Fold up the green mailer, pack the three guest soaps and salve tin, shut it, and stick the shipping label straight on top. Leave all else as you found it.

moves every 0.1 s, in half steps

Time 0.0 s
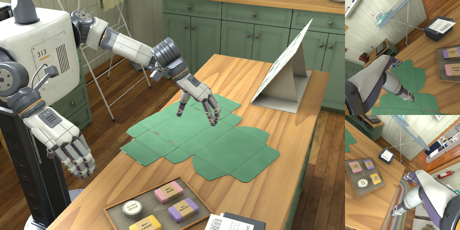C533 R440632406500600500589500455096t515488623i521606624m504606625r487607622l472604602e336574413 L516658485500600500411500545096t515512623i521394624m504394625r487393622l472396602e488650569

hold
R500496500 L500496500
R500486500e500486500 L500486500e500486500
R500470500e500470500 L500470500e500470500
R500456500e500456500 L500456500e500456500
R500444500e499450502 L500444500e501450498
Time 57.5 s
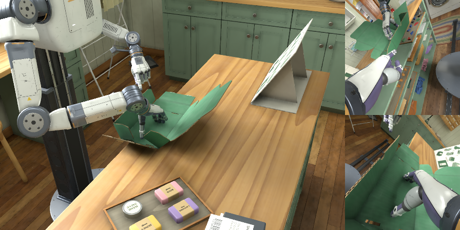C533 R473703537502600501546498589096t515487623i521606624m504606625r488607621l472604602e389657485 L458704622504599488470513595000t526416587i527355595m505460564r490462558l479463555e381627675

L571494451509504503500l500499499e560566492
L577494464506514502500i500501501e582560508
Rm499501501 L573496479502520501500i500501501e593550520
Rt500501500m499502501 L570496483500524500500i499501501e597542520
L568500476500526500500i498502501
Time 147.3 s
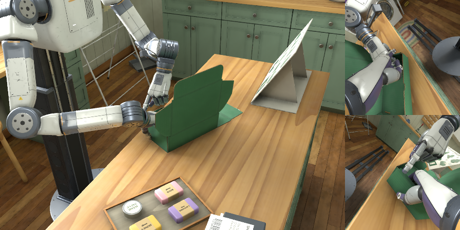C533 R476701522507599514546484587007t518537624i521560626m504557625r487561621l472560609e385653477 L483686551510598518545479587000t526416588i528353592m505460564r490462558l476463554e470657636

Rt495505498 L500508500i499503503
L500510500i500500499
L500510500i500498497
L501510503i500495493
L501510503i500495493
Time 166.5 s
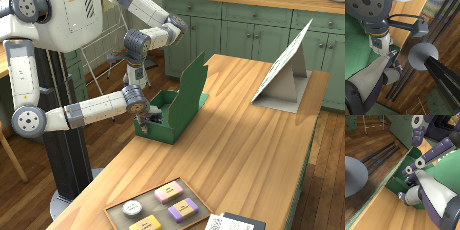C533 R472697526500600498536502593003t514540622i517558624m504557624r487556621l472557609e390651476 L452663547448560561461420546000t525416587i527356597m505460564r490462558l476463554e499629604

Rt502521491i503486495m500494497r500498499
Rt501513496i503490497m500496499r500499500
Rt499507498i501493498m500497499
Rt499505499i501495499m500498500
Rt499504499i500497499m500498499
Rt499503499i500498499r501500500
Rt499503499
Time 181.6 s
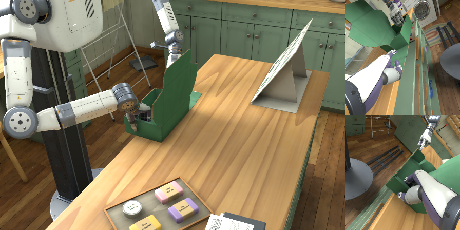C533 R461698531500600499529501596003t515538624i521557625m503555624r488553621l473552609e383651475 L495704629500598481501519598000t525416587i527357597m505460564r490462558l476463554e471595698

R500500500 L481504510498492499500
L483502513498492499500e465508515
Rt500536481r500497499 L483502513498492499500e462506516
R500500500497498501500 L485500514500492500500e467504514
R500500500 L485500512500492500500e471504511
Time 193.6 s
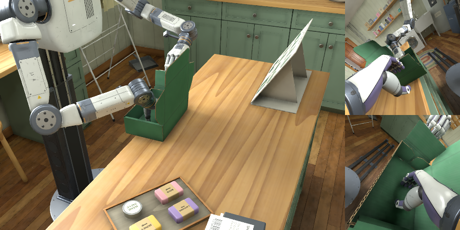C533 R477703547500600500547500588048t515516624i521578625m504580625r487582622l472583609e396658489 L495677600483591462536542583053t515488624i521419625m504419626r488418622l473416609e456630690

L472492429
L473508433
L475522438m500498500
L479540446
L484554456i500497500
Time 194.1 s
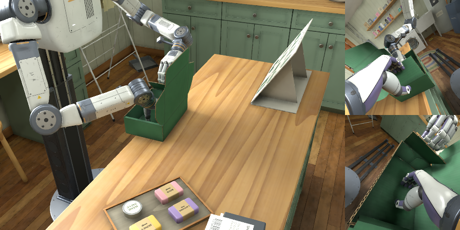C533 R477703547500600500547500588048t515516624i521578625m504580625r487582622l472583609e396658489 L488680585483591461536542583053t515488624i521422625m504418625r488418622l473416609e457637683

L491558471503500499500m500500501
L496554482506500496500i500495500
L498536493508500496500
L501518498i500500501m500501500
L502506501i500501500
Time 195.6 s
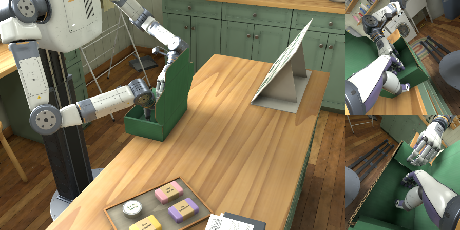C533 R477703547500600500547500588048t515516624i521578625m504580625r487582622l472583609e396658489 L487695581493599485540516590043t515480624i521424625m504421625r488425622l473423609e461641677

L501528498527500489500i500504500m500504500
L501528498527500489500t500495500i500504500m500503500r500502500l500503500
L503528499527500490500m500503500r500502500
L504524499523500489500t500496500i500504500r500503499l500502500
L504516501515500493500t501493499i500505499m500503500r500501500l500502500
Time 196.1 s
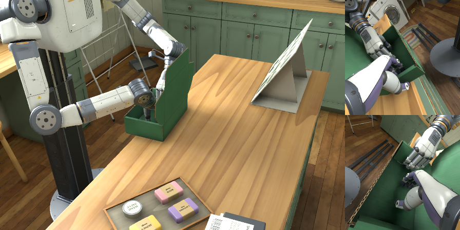C533 R477703547500600500547500588048t515516624i521578625m504580625r487582622l472583609e396658489 L487700582502600505540495592035t515477624i521427625m504426625r488429622l473428609e465643672

L502508501t500493499i500506499m500503500r500501500l500503500
Lt500492498i500506499m500504499l500503500
Lt501491498i499506499r500501500
Lt501490498i499506499m500503499r500501500l500502500
Lt501489498i500506499r500501500
Lt501488497i500507499m500503500r500501500
L503504499t501486497i500508499m500503500r500502500l500501500
Lt502485496i500509498m500504499l500501500
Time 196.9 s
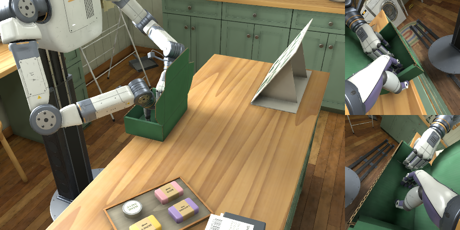C533 R477703547500600500547500588048t515516624i521578625m504580625r487582622l472583609e396658489 L487701582505599510540489591026t515473624i521432625m504431625r488431621l472432609e465643672

L502504501t502483495i500510497m500504499r500502500l500502500
L503504503497500501500t502482495i499511497m500505499
L503504503492500504500t502481494r500502499
L504504506487500506500t502481494i499511497r500502499
L504502506484500509500t502480494i500512497m500505499
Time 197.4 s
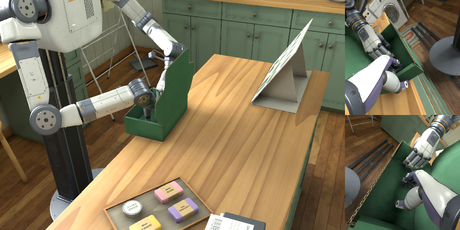C533 R477703547500600500547500588048t515516624i521578625m504580625r487582622l472583609e396658489 L487701582503600506540493591024t515471623i520433625m504432625r488433621l472434609e464642674

L506500506481500510500t503479494i500513497m500506498
L506500508478500509500t503479493i500514496m500507497l500501500
L506502508478500509500t503479493i500516495m500508497r500503500l500502500
L504502506480500510500t502479492i499517495m501509497
L503500503485500507500t503480493r500504499
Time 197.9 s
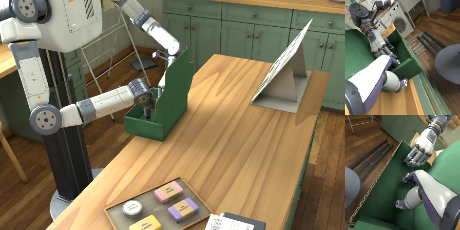C533 R477703547500600500547500588048t515516624i521578625m504580625r487582622l472583609e396658489 L488701584496599490540511591016t515466622i521435625m504434624r487434621l472435609e462641677

Lt503479492i499516495m500507498r500504499l500501500
Lt503478492i500515495m500507498l500502500
L499498496499500502500t503478491i500515495
L500498494t503477490i499514495m500506498r500501500l500503500
Lt504476489i499513495r500501500
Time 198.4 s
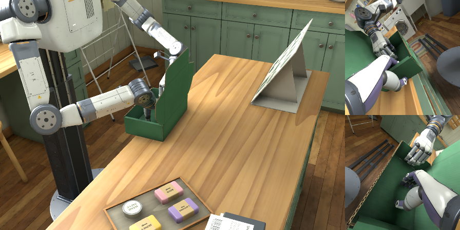C533 R478703547500600500547500589048t515516624i521578625m504580625r487582622l472583609e396658489 L488701585494599485540516590005t515462622i521443624m504441623r487438620l472438609e461640678

Lt504474488i499513495m500504499l500502500
Lt504473488m500505499r500502500l500502500
Lt503478491i500511496m500504499r500501500
Lt503484494i500508497m500502499l501503499
Lt502488496i500505498m500501499l501502499
Lt502491497i500504499r500499501
Lt501492498i500503499m501500500l500501500
Lt501493498i500502499m500499500l499500500
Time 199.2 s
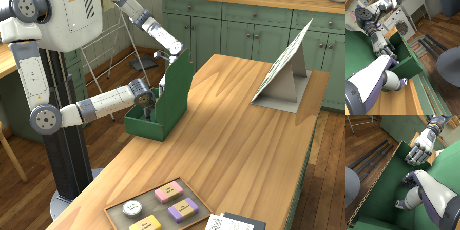C533 R478703547500600500547500588048t515516624i521578625m504580625r487582622l472583609e396658489 L488701585493599485540517590006t515463623i521443624m504442623r487439621l472441609e461640678

Lt501494498
Lt501494498i500501500m500498501l500501500
Ll501501500
Lt500495499i501500500
L499502496
hold
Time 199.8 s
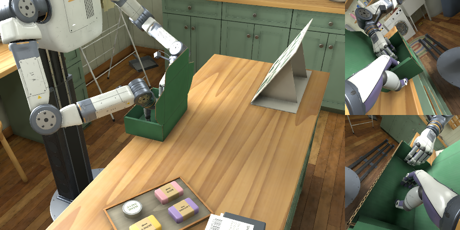C533 R478703547500600500547500588048t515516624i521578625m504580625r487582622l472583609e396658489 L488701584493599485540517590009t515465624i521442624m504440624r487439621l472441609e461640678

Lt501489497i499503499m500501500r500501500
L501502498t503475489i499511496m500505498r500503499l501502500
Lt505463480i499518492m500509496r501505499l501502499
L501502498
Lt505465480i498519491m500508497l501504499
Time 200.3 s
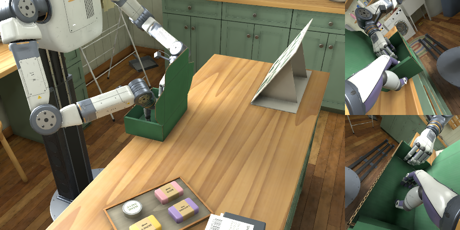C533 R478703547500600500547500588048t515516624i521578625m504580625r487582622l472583609e396658489 L489701585493599485540517590003t516461623i524443624m504442623r488442621l473441609e461640678

Lr500504499l500503499
hold
L498502495508500496500m501507497l500504499
L498504493515500493500
L498506493520498492500
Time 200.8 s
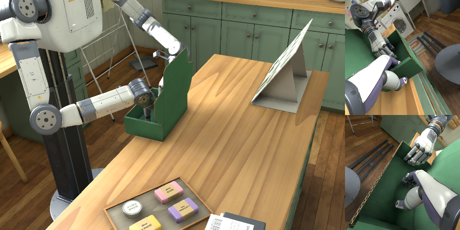C533 R478703547500600500547500589048t515516624i521578625m504580625r487582622l472583609e396658489 L489701585496599491540510591003t516462623i524444624m504443623r488442621l472442609e462640678

L498508493522498493500
L496508492522498491500
L496510492522500491500
L498512493522500493500
L498512493519500494500
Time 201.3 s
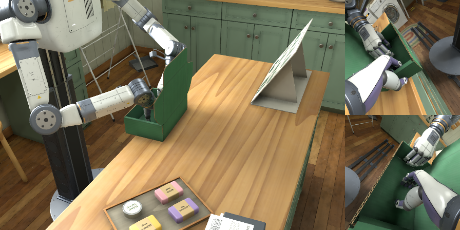C533 R477703547500600500547500588048t515516624i521578625m504580625r487582622l472583609e396658489 L488701584503600506540493591003t516462623i524445623m504444623r488444621l473444608e465641674

L499512496512500496500
hold
hold
R497480497m500501501 L500508500
R498438495t500494501i500506501m500504501r500503500l500503500 L503504499t503468484i496514494m500503499l500499501
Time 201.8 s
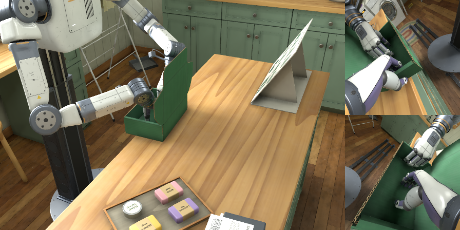C533 R477701547499600500546501589051t515515624i521580625m504581625r487582622l472584609e396658488 L488701584505599510540488591003t516463623i524445623m504444622r488444620l473445608e466642673

R501406496t500485501i500513502m500513501r500512501l500511498 L515502488502502501500t502472487i496512495m500501500r500501500
R498404495t500478499i500520500m500520500r500516500l500515496 L532504475t502475489i497510496
R497418497t500480498i500518498m500519499r500518499l500515494 L544504465503504499500t503478491i499509497m500501500
R498432493i500511498m500511499 L550504461503504499500t503480492i500508497
R497454490 L560504451501506498500t503481492m500501500l500499500
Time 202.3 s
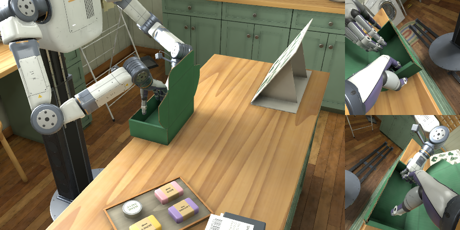C533 R476680546500600500547500588096t515490623i521604625m504604625r487604621l472600604e400655484 L496701577505599511543488590004t515463623i521444624m504443623r488443621l473443609e471644666

R496472488r500502500 L571504445500506500500t502481493i500508498
R496484488 L575504440500508500500t502482493
R497488486 L575504440501508498500i499507498
R497490486 L571504443501508498500t502483493i499508497l500501500
R496492488 L568504448501506498500
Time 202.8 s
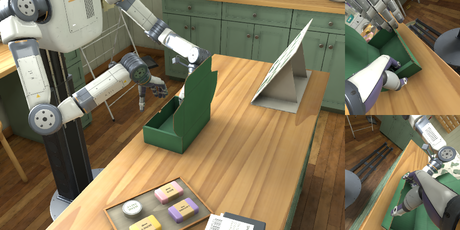C533 R475676543500600500547500589096t515489623i521604625m504604625r487605621l473601604e400653481 L513701564506599510549488587005t515463623i520443624m504442624r488443621l473443609e481646648

R495492490 L557504454503506499500m500501500
R497494490 L547504464t502484494i500507497
L529504478501502498500
L514504490l500499500
hold
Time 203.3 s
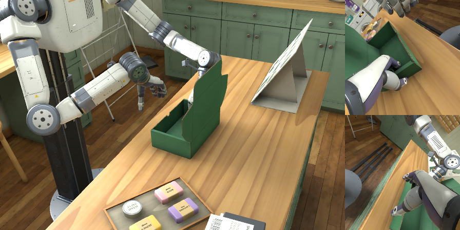C533 R474675541500600500547500588096t515489623i521604625m504604625r487605621l472601604e399652480 L520701557506599510551488585005t515463623i521443624m504442624r488443621l473443609e486645637

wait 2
L503502499t501488496i500506499r500501500l500501500
L502500501t500496499i500502500m500501500l500501500
L502498501500500500500t500501500i500499500m500499500r500499500l500499500
L501494503497500503500t500503500i500497500m500496500r500497500l500496500
L501484503489498507500t500504500i500495500m500494500r500495500l500494500
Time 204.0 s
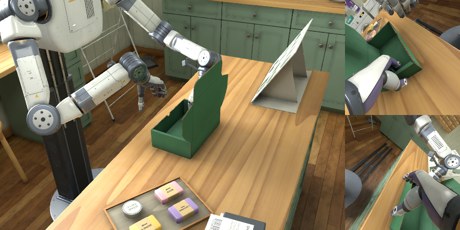C533 R475675541499600500547500588096t515489623i521604625m504604625r487605621l472601604e399653480 L520701557506599509551489585009t515465624i521442625m504441624r488442621l473442609e486645637

L499468504481498510500t500519500i500481500m500484501r500484500l498482500
L499444504481498510500t500519500i500482500m500484501l500481500
L497422508484500509500t500514500i500487500r500488500l499485500
R500500500 L497406520492494506500m500495500r500492500l501493499
L495406545496488501500m500498500
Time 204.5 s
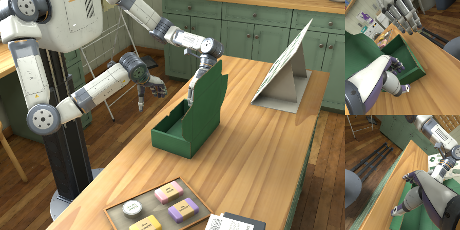C533 R475675541500600500547500588096t515489623i521604625m504604625r487605621l472601604e399653480 L520688558499600497550503587046t515484624i521423625m504423625r488425621l472421610e487643644

L489420583495476502500
L485436618490468503500
L475452640485460505500
L468462642481456506500
L463478623483458507500
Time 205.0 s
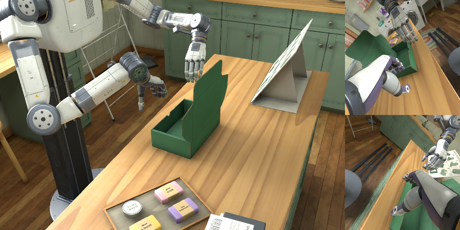C533 R475675541500600501547500588096t515489623i521604625m504604625r487605621l472602604e399653480 L515671585499599487524513596048t515485624i521422625m504422625r488421621l473419609e474635675

L462488601485462505500
L462496584488466504500e391468578
L472500560490476503500e412492543
Le452504515
hold
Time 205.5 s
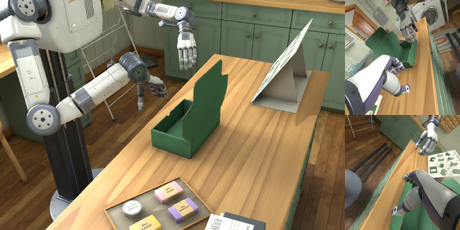C533 R474675541500600501547500588096t515489623i521604625m504604625r487605621l472602604e399653480 L508669602500597477501523597048t515485624i521422625m504422625r488421621l473419609e452628692

L503502499502500501500
hold
hold
R504502446501514498500t500514501i500491501m500490500r500490500l500492504
R512504394501530498500t500516501i500488501m500488500r500488500l500490505e449488465
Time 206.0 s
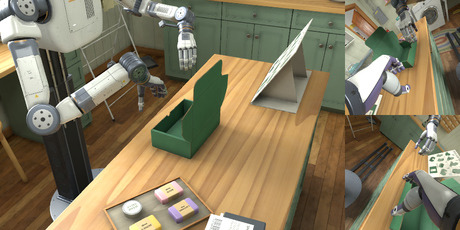C533 R475675539500600501549499587094t515493624i521602625m504602625r487602622l472600605e398652479 L508669602500597478500522597048t515485624i521422625m504422625r488421621l473419609e453628692

R516508355499540497500t500513501i500488500m500488500r500488500l500490504
R516510353501542498500t500505500i500492499m500495500r500495500l500496502
R516508355499544497500t500502500i500497500m500495500r500495500l500498501
R516506361499548497500t500504500i500501500m500499500
R516504372499556497500t500509500i500498500m500498500
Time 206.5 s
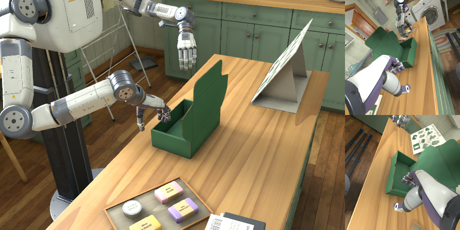C533 R479677505502600500576498565068t515506625i521589626m504589625r487589621l472591609e384647469 L508669602500597478500522597048t515485624i521422625m504422625r488421621l473419609e453628692

R518504385499562497500t500503500i500498500
R515502404499566497500t500497500
R516500412499568497500m500499500e481514519
R517500417499570497500e489520526
R519500418499570496500e500524530
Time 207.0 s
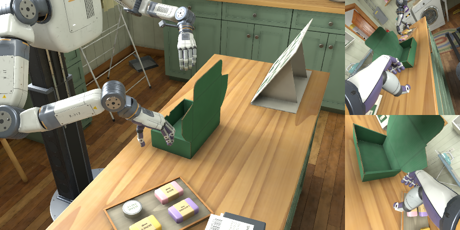C533 R483677480504600499599496516066t515507625i521587626m504588625r487588621l472590609e378648470 L508669602500597478500522597048t515485624i521422625m504422625r488421621l473419609e453628692

R525504420499570496500
R531504424499568496500
R537504426499568497500
R541504427499568497500
R541504427499570497500
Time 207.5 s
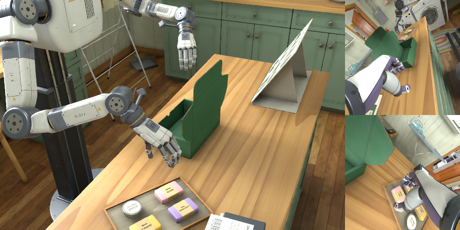C533 R490678461505600497591494459066t515506625i521587626m504588625r487588621l472590609e385654478 L508669602500598478500522598048t515485624i521422625m504422625r488421621l473419609e453628692

R543506428499570497500
R544504424499570497500
R545508421499566497500
R551526412499548497500
R555542405498528499500
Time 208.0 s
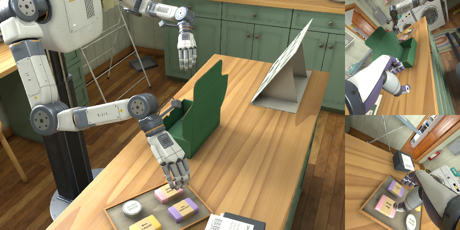C533 R500681441505600494558492419066t515506625i521587626m504588625r487588621l472590609e404653484 L508669602500598478500522598048t515485624i521422625m504422625r488421621l473419609e453628692

R539536431498512499500
R519516471
hold
hold
R501498503
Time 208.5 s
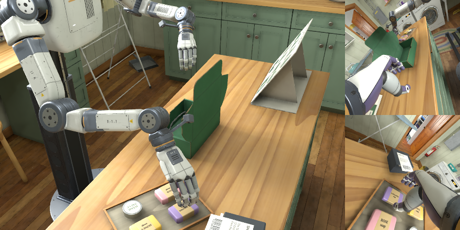C533 R505685432505600494553492416066t515506625i521587626m504588625r487588621l472590609e411650483 L508669602500598478500522598048t515485624i521422625m504422625r488421621l473419609e453628692

hold
hold
R503500499
L497498501
R502500501
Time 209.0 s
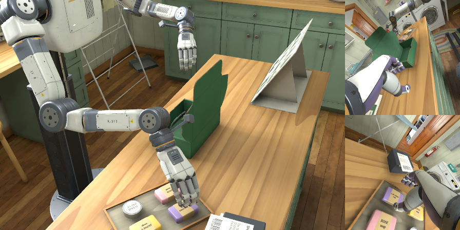C533 R505685432505600493553492416066t515506625i521587626m504588625r487588621l472590609e411650483 L508669602500598478500522598048t515485624i521422625m504422625r488421621l473419609e453628692

hold
hold
R499528502500504500500
R497552503500506500500
R497566503499506502500
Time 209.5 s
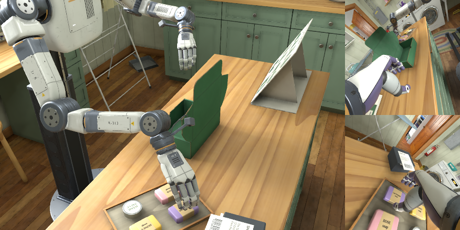C533 R505688433505600493552492415066t515506625i521587626m504588625r487588621l472590609e411651484 L508669602500598478500522598048t515485624i521422625m504422625r488421621l473419609e453628692

R500554500
R500546500500502500500
R499540502
R497526501
R500510500
